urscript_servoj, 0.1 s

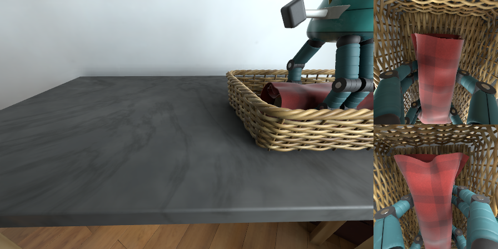R joints 84 92 -60 124 92 -82 -127, 419 -307 38, 0 0 -100, -100 -2 0, 57, tips 0 -43 145, 12 30 147, -12 31 147. L joints 117 5 -74 69 -93 90 90, 417 -200 41, 0 0 -100, 100 3 0, 57, tips 0 41 145, 12 -34 147, -12 -33 147. Torso joints 390. Base. Head 0 32. Camera 187 0 137, 85 0 -52, 0 -100 0
servoj([1.4592, 1.5975, -1.0551, 2.1640, 1.6070, -1.4249, -2.2125]) # right
rq_move(140) # right
set_thumb([0.000, -0.043, 0.145]) # right
set_index([0.012, 0.030, 0.147]) # right
set_middle([-0.012, 0.031, 0.147]) # right
servoj([2.0433, 0.0864, -1.2900, 1.2034, -1.6237, 1.5622, 1.5725]) # left
rq_move(140) # left
set_thumb([0.000, 0.041, 0.145]) # left
set_index([0.012, -0.034, 0.147]) # left
set_middle([-0.012, -0.033, 0.147]) # left
set_torso([0.390])
set_base([0.000, 0.000, 0.0000])
set_head([0.0014, 0.5499])

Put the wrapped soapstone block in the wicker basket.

servoj([1.4610, 1.6004, -1.0528, 2.1678, 1.6104, -1.4268, -2.2143]) # right
rq_move(170) # right
set_thumb([0.000, -0.018, 0.140]) # right
set_index([0.012, 0.011, 0.142]) # right
set_middle([-0.012, 0.011, 0.142]) # right
servoj([2.0457, 0.0890, -1.2878, 1.2080, -1.6233, 1.5646, 1.5767]) # left
rq_move(170) # left
set_thumb([0.000, 0.016, 0.140]) # left
set_index([0.012, -0.014, 0.142]) # left
set_middle([-0.012, -0.014, 0.142]) # left
set_base([0.000, 0.000, 0.0001])
